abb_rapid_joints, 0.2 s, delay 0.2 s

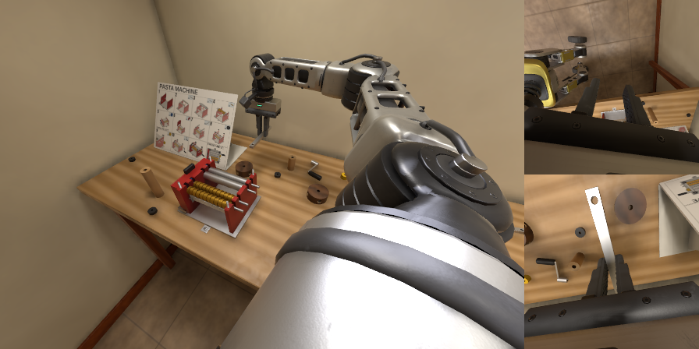R joints 103 73 -105 72 -86 89 76, 443 -528 1008, 0 0 -100, 98 21 0, 13. L joints 138 47 -98 98 -53 111 136, 360 215 1267, 0 0 -100, 98 -17 0, 37. Torso joints 444. Base. Head -52 42. Camera 91 -66 1324, 45 -59 -67, -79 -61 0
T_ROB_R: MoveAbsJ [103.4,72.8,-104.5,72.1,-85.9,89.4,76.4], vmax, fine, tool0;
T_ROB_R: g_MoveTo 12.9;
T_ROB_L: MoveAbsJ [138.1,46.5,-98.4,97.6,-52.7,111.4,135.8], vmax, fine, tool0;
T_ROB_L: g_MoveTo 36.8;
Set_torso [443.9];
Set_base [0.0,0.0,0.0];
Set_head [-52.4,42.1];

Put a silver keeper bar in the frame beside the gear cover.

T_ROB_R: MoveAbsJ [107.6,65.1,-106.3,82.7,-82.8,90.7,94.2], vmax, fine, tool0;
T_ROB_R: g_MoveTo 0.0;
T_ROB_L: MoveAbsJ [138.2,46.4,-98.3,97.3,-52.6,111.7,135.8], vmax, fine, tool0;
Set_torso [442.2];
Set_head [-52.3,42.1];
